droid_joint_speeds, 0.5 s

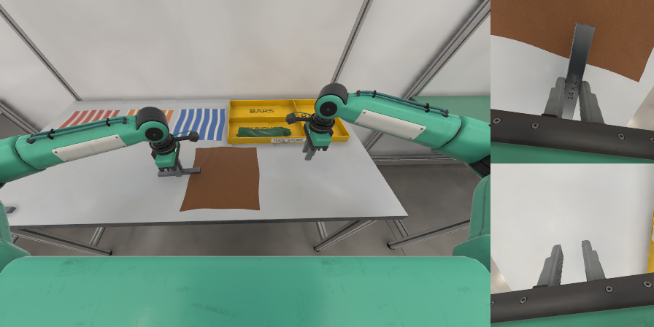R joints 84 51 -84 114 86 -92 -28, 526 -226 908, 0 0 -100, 100 2 0, 27. L joints 79 57 -85 123 82 -89 -17, 474 242 872, 1 0 -100, -99 -12 -1, 20. Torso joints 573. Base. Head 0 52. Camera 130 0 1356, 61 0 -79, 0 -100 0

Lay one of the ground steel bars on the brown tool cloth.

[0.00, 0.00, 0.00, 0.00, 0.00, 0.00, 0.00, 0.76, 0.03, -0.53, -0.05, -0.04, -0.03, -0.06, 0.37, 1.00, 0.002, 0.000, 0.000, 0.000, 0.00, 0.00]
